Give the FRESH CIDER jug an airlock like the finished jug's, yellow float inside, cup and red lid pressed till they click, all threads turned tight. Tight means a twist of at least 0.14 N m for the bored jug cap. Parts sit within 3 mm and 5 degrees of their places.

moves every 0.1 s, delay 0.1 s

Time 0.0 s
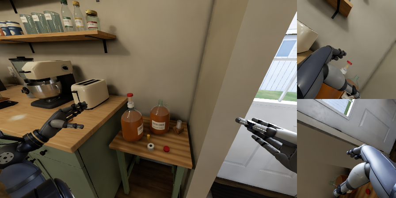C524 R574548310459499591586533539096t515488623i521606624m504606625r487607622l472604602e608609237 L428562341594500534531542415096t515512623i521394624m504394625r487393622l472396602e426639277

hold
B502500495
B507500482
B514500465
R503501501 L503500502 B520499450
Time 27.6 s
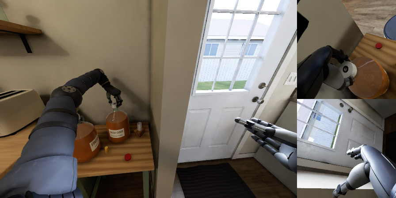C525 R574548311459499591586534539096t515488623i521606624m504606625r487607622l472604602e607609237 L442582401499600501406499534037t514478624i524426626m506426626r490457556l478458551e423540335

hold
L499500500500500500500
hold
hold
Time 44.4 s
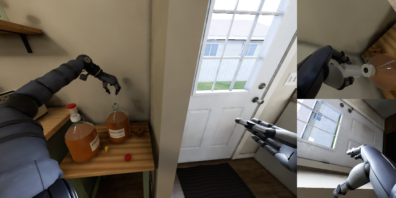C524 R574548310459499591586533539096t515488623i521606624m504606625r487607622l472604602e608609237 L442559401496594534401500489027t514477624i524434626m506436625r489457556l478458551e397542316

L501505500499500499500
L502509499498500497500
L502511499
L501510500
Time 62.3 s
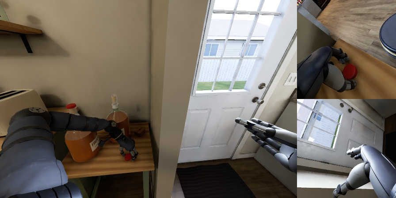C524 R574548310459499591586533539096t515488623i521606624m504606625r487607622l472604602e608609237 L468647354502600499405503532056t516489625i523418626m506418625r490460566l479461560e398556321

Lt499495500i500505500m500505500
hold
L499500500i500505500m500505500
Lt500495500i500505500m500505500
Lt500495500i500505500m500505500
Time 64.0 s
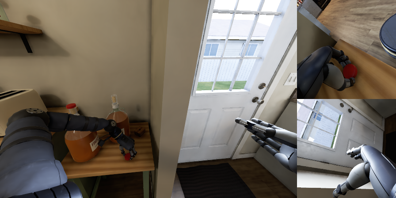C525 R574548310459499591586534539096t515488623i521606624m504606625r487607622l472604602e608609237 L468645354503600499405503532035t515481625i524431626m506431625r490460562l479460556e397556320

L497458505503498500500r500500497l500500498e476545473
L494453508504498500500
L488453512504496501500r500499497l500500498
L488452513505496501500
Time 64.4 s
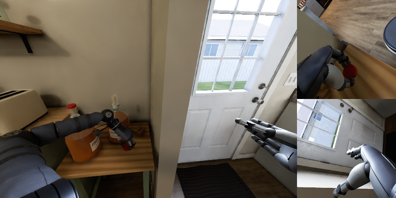C524 R574549310459499591586533539096t515488623i521606624m504606625r487607622l472604602e608610237 L467629356503600503405502530035t515482624i524431625m506432625r490460559l479460554e389572310

L489451513505497501500
L489451513505497500500r500499499l500499499
L489451513505496500500
L489451513505496501500
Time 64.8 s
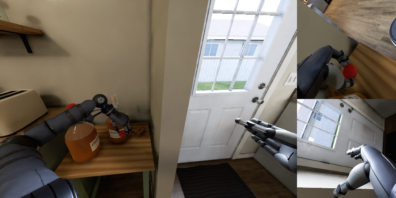C524 R574549310459499591586533539096t515488623i521606624m504606625r487607622l472604602e608609237 L461605363502599512403499524035t515482624i524431625m506432625r490459557l478459552e388576309

L489451513506497501500r499499499l500499499
L489452513506497500500
L489452513505497500500
L489452514505496500500
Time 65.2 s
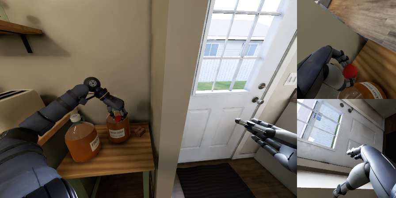C524 R574549310459499591586533539096t515488623i521606624m504606625r487607622l472604602e608610237 L456583369501598521402497519035t515482624i524431625m506432625r490458556l478458551e389570311

L489453515504496501500
L489454519502496500500
L488457525499495499500e513457509
L488464531495494499500
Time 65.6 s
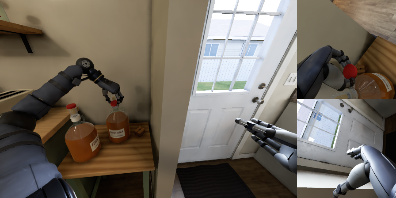C524 R574549310459499591586533539096t515488623i521606624m504606625r487607622l472604602e608609237 L451562378500597525401497512035t515482624i524431625m506432625r490458556l478458551e392555314

L489473534491494499500
L489478535489495498500
L491484532490495498500
L492490527492495499500
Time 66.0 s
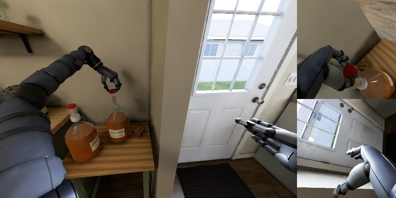C524 R574549310459499591586533539096t515488623i521606624m504606625r487607622l472604602e608609237 L446550392501599510400501504035t515482624i524431625m506432625r490458556l478458551e404535320

L493498522494496499500
L494511516496497499500
L495520511497498499500
L496521507498499500500
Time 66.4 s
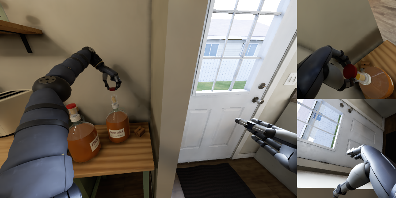C524 R574549310459499591586534539096t515488623i521606624m504606625r487607622l472604602e607609237 L443552400503600502400503499035t515482624i524431625m506432625r490458556l478458551e420530329

L498516503499499500500
L500508500
hold
L500499500
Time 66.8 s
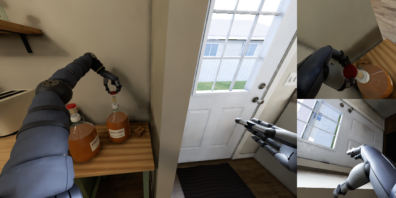C525 R574549310459499591586533539096t515488623i521606624m504606625r487607622l472604602e608609237 L443558401503600500400503498035t515482624i524431625m506432625r490458556l478458551e419533330

hold
Lt502485498r500499500
Li499507499l501500502
hold
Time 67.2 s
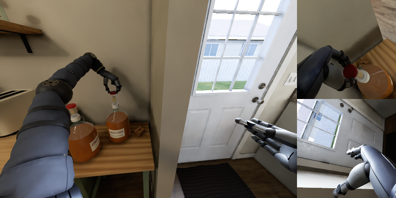C524 R574549310459499591586533539096t515488623i521606624m504606625r487607622l472604602e608609237 L443558401503600500400503498035t515482625i524431625m506432625r490458556l478458551e419533331

hold
Lt501485497l501500502
hold
Ll501500502
Li499508498l501500502
hold
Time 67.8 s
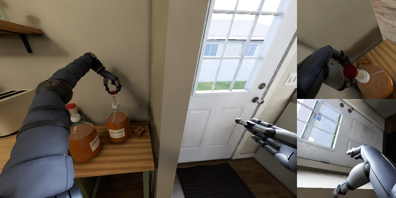C524 R574549310459499591586533539096t515488623i521606624m504606625r487607622l472604602e608609237 L443557401503600500400503498035t516481625i524431626m506432625r490457557l479458554e419533331

Ll501500502
Ll501500502
Li499506498l501500502
Lm500506498l501500502
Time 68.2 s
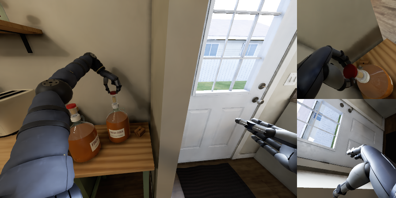C524 R574549310459499591586533539096t515488623i521606624m504606625r487607622l472604602e608609237 L443557401503600500400503498035t516482625i524431626m506432625r490457557l479458556e419533331

hold
Lr500501502l500501502
Ll500500502
Lr499501502l500500502
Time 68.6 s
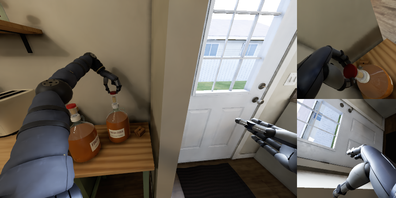C524 R574549310459499591586533539096t515488623i521606624m504606625r487607622l472604602e608609237 L443557401503600500400503498035t516481625i524431625m507431625r490458558l479458558e419533331

Lr499501503l500500502
Ll500500502
Lr499500503l500500502
Lr499500503l500500502
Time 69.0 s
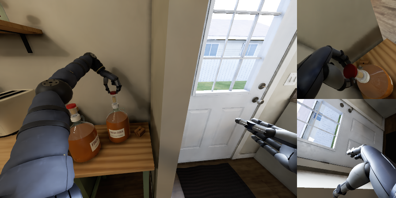C524 R574549310459499591586533539096t515488623i521606624m504606625r487607622l472604602e608609237 L443557401503600500400503498035t516481625i524431625m507431625r489459561l478458560e419533331

Lr499500503l500500502
Lr499500503l500500503
Lr499500503
Lr500500503l500500503
Lr500500503
hold
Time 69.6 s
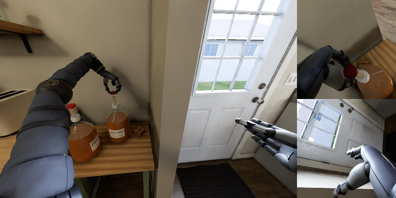C524 R574549310459499591586533539096t515488623i521606624m504606625r487607622l472604602e608609237 L443557401503600500400503498035t516481625i524431625m507431625r488459566l477458565e419533331

Lr501501498l502502500
Lr501500497l501499503
hold
Lr501501498l500499503
Lr501501498l500499503
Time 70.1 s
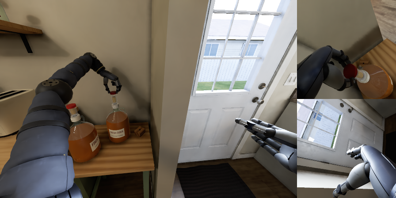C524 R574549310459499591586533539096t515488623i521606624m504606625r487607622l472604602e608609237 L443557401503600500400503498035t516481625i524431625m507431625r489459565l477459567e419533331

hold
Lr500501498l500499503
Lr500501498l500499503
hold
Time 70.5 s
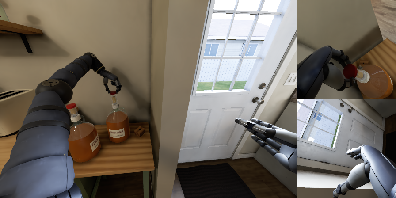C524 R574549310459499591586533539096t515488623i521606624m504606625r487607622l472604602e608609237 L443557401503600500400503498035t516481625i524431625m507431625r490460562l477457572e419533331

hold
L499500497500500499500
L498500495500500497500
L497500494500500496500
L497499495500500496500
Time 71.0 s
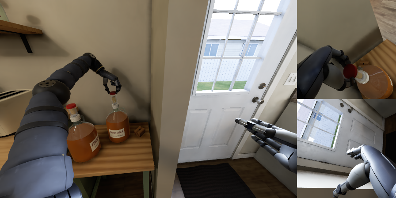C524 R574549310459499591586533539096t515488623i521606624m504606625r487607622l472604602e608609237 L443558400505600500400505498035t516481625i524431625m507431625r490461561l477457573e417534329

L497499495500500496500
L498499494500500497500
L498500494500500497500
L498500494500500496500
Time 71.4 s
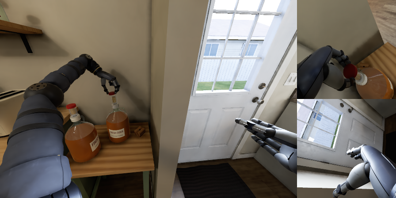C525 R574549310459499591586533539096t515488623i521606624m504606625r487607622l472604602e608609237 L442557398511599500401511498035t516481625i524431625m507431625r490461561l477457573e412536327

L497500495500500496500
L497500495500500496500
L498499494500500496500
L498499494500500497500
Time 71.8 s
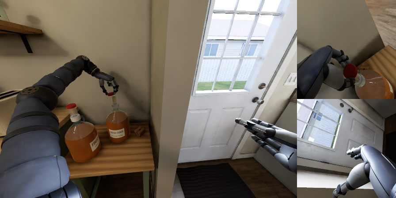C524 R574549310459499591586533539096t515488623i521606624m504606625r487607622l472604602e608609237 L441557395517599500401517498035t516481625i524431625m507431625r490461561l477457573e408538325

L498500495500500497500
L498500495500500496500
L498500494500500496500
L497500494500500496500
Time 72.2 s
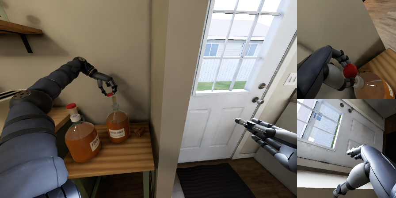C524 R574549310459499591586533539096t515488623i521606624m504606625r487607622l472604602e608609237 L440557393522598500402522498035t516481625i524431625m507431625r490461561l477457573e404541323

L497500494500500497500
L498500495500500497500
L499502496500500497500
L499504497
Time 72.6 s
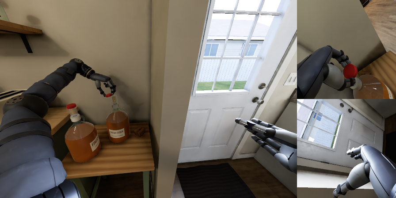C524 R574549310459499591586533539096t515488623i521606624m504606625r487607622l472604602e608609237 L439557391527596501404527498035t516481625i524431625m507431625r490461561l477457573e400544321

L499504499
L500504500
L500505500
L500505499
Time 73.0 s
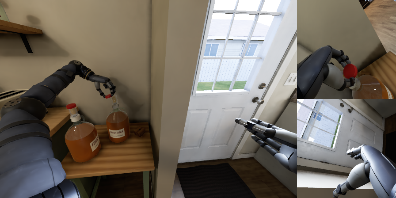C524 R574549310459499591586533539096t515488623i521606624m504606625r487607622l472604602e608609237 L439559390528596501404528498035t516481625i524431625m507431625r490461561l477457573e399546320

L500505499
L500504500
L500504500
L500505500
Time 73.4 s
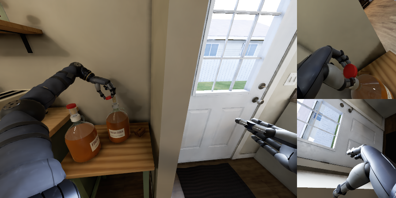C524 R574549310459499591586533539096t515488623i521606624m504606625r487607622l472604602e608609237 L439561390528596501404528498035t516481625i524431625m507431625r490461561l477457573e398547319

L500505500
L500504500
L500504500
L500504500
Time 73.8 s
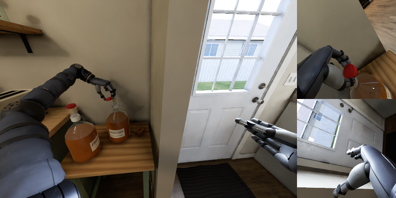C524 R574549310459499591586533539096t515488623i521606624m504606625r487607622l472604602e608609237 L439563390528596500404528498035t516481625i524431625m507431625r490461561l477457573e398548319

L500503499
hold
hold
hold
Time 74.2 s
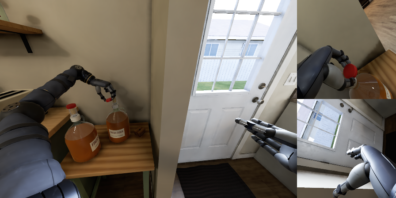C524 R574549310459499591586533539096t515488623i521606624m504606625r487607622l472604602e608609237 L439565390528596500404528498035t516481625i524431625m507431625r490461561l477457573e397549319

Lr500501498l501502500
Ll500498503
Ll500498503
Lr500501499l500498503
Ll500498503
hold
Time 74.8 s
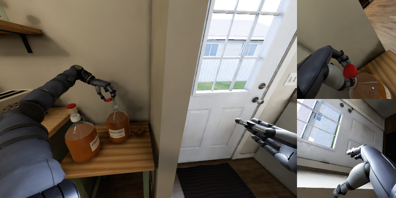C524 R574549310459499591586533539096t515488623i521606624m504606625r487607622l472604602e608609237 L439565390528596501404528498035t516481625i524431625m507431625r490462560l477456575e397549319

Ll500499502
Ll500500502
hold
hold
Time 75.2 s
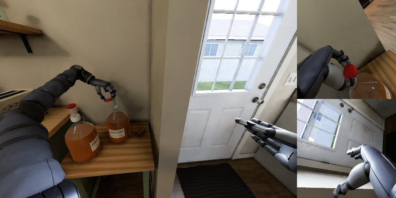C524 R574549310459499591586533539096t515488623i521606624m504606625r487607622l472604602e608609237 L439565390528596501404528498035t516481625i524431625m507431625r490462559l476454579e397549319

Ll501502500
Ll501500501
Ll501499502
hold
Ll500499502
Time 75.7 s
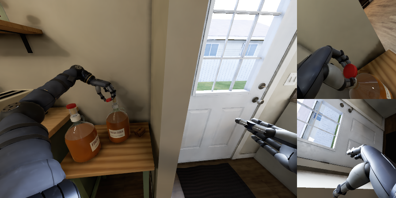C524 R574549310459499591586533539096t515488623i521606624m504606625r487607622l472604602e608609237 L439565390528596501404528498035t516481625i524431625m507431625r490463559l476455580e397549319

hold
Ll500500501
hold
hold
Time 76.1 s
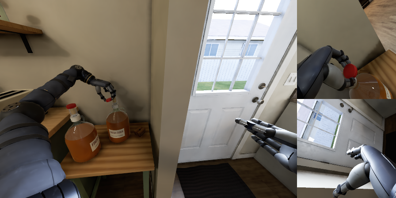C524 R574549310459499591586533539096t515488623i521606624m504606625r487607622l472604602e608609237 L439565390528596501404528498035t516481625i524431625m507431625r490463559l476454582e397549319

Ll501502500
Ll501500501
Ll501499502
hold
Ll501499502
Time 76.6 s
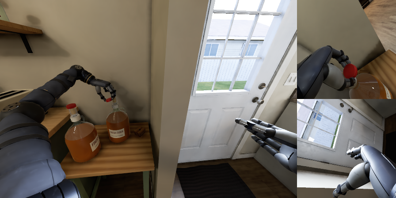C524 R574549310459499591586533539096t515488623i521606624m504606625r487607622l472604602e608609237 L439565390528596501404528498035t516481625i524431625m507431625r490463559l476455583e397549319

hold
Ll500500501
hold
hold
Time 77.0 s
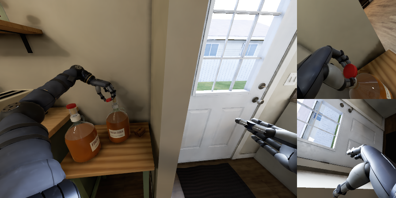C524 R574549310459499591586533539096t515488623i521606624m504606625r487607622l472604602e608609237 L439565390528596501404528498035t516481625i524431625m507431625r490463559l477454585e397549319

Ll501502500
Ll500500501
Ll500499502
hold
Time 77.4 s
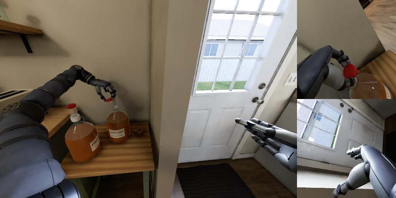C524 R574549310459499591586533539096t515488623i521606624m504606625r487607622l472604602e608609237 L439565390528596501404528498035t516481625i524431625m507431625r490463559l477455586e397549319

Ll500499502
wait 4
Ll501502500
Ll500499501
Ll500499502
hold
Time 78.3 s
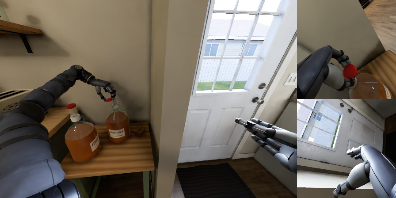C524 R574549310459499591586533539096t515488623i521606624m504606625r487607622l472604602e608609237 L439565390528596501404528498035t516481625i524431625m507431625r490463559l477454589e397549319

hold
Ll500499501
Ll500499501
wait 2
Ll501502500
Ll500497502
hold
Ll500497502
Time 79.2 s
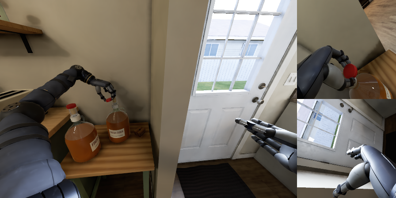C524 R574549310459499591586533539096t515488623i521606624m504606625r487607622l472604602e608609237 L439565390528596501404528498035t516481625i524431625m507431625r490463559l477451592e397549319

Ll500496502
Ll500496502
Ll500496502
Ll500496502
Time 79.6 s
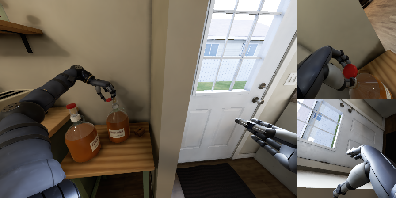C524 R574549310459499591586533539096t515488623i521606624m504606625r487607622l472604602e608609237 L439565390528596501404528498035t516481625i524431625m507431625r490463559l477447595e397549319

Ll500496502
Ll500496502
Ll500496502
Ll499496502
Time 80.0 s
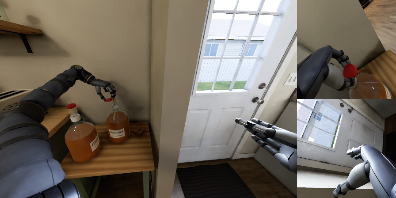C524 R574549310459499591586533539096t515488623i521606624m504606625r487607622l472604602e608609237 L439565390528596501404528498035t516481625i524431625m507431625r490463559l477441598e397549319

Ll500502501
Ll499501501
Ll501502501
Ll501496501
Ll500496501
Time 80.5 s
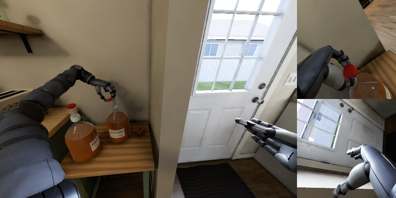C524 R574549310459499591586533539096t515488623i521606624m504606625r487607622l472604602e608609237 L439565390528596501404528498035t516481625i524431625m507431625r490463559l476441600e397549319

Ll500496501
Ll499496501
Ll499496501
Ll499496501
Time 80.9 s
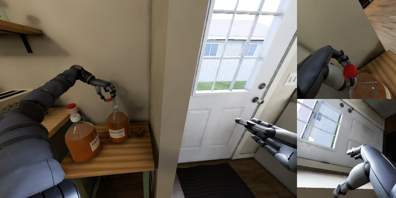C524 R574549310459499591586533539096t515488623i521606624m504606625r487607622l472604602e608609237 L439565390528596501404528498035t516481625i524431625m507431625r490463559l476436601e397549319

Ll499496501
Ll499496501
Ll499495501
hold
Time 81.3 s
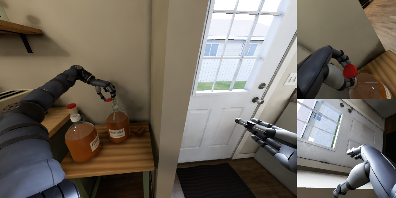C524 R574549310459499591586533539096t515488623i521606624m504606625r487607622l472604602e608609237 L439565390528596501404528498035t516481625i524431625m507431625r490463559l475430602e397549319

L500500500
L499504501
L498507502
L498508502
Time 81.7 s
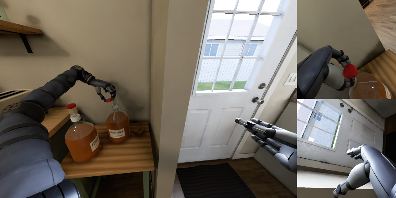C524 R574549310459499591586533539096t515488623i521606624m504606625r487607622l472604602e608609237 L438566390528596501404528498035t516481625i524431625m507431625r490463559l474427603e397549319

L499508501
L499507500
L500506500
L500505500
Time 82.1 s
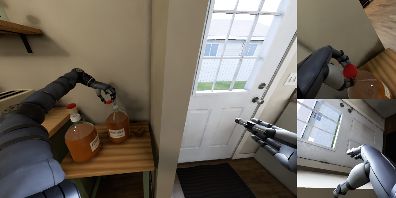C524 R574549310459499591586533539096t515488623i521606624m504606625r487607622l472604602e608609237 L438569391528596500404528498035t516481625i524431625m507431625r490463559l474427603e397550319

L500504500
hold
hold
hold
L500499498
